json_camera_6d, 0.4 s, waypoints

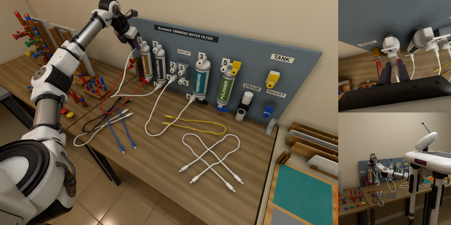R -171 -339 858, 29 32 90, 84 36 -40, 19. Base. Camera 684, -4 -69 -72
{"arm": {"position": [-0.171, -0.339, 0.858], "rotation": [0.455, -0.874, 0.171, 0.843, 0.361, -0.398], "gripper": 0.019}, "base": [0.000, 0.000, 0.000]}

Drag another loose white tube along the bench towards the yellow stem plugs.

{"arm": {"position": [-0.129, -0.320, 0.806], "rotation": [0.322, -0.915, 0.244, 0.922, 0.245, -0.299], "gripper": 0.019}, "base": [0.000, 0.000, 0.000]}
